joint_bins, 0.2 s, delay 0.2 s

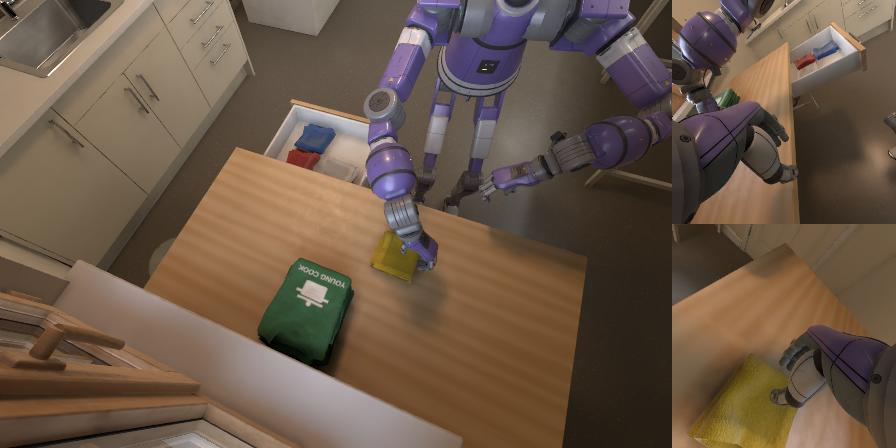R joints 95 22 -68 46 -95 69 117, 644 -153 873, 6 -24 -97, 21 95 -22, 40, tips 15 19 124, 21 74 125, 4 74 126, -13 75 121. L joints 88 47 -72 112 87 -60 -25, 437 56 933, 1 0 -100, -13 99 0, 40, tips 15 -19 124, 21 -75 125, 4 -74 125, -13 -75 121. Torso joints 442. Base. Camera 1017 -227 1816, -41 -16 -90, -19 98 -8

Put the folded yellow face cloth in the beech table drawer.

127 121 128 113 129 126 119 106 128 128 128 128 128 128 128 128 128 128 128 128 128 128 128 128 128 128 128 107 128 128 128 128 128 128 128 128 128 128 128 128 128 128 128 128
